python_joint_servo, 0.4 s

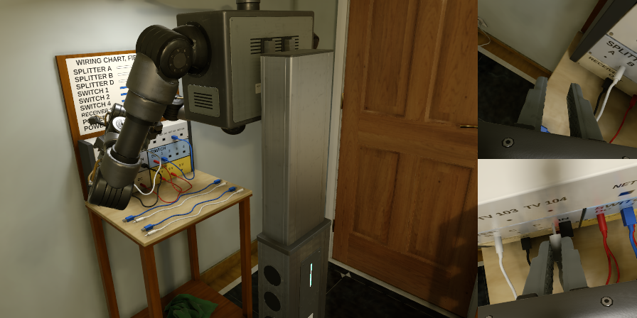R joints 38 -7 -44 78 -23 -89 -112, 611 39 210, 50 0 -86, 0 -100 0, 11. L joints 17 21 -30 117 0 -98 -130, 536 245 225, 54 18 -82, 33 -94 1, 24. Torso joints 921. Base. Camera -638 748 656, 66 -67 -35, -72 -70 -3
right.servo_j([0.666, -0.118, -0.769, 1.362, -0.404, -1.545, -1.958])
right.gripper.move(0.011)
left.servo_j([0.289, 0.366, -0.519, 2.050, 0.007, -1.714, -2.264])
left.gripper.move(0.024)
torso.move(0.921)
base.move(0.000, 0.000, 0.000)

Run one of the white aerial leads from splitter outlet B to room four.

right.servo_j([0.669, -0.121, -0.758, 1.349, -0.410, -1.538, -1.967])
right.gripper.move(0.000)
left.servo_j([0.291, 0.368, -0.520, 2.049, 0.007, -1.717, -2.259])
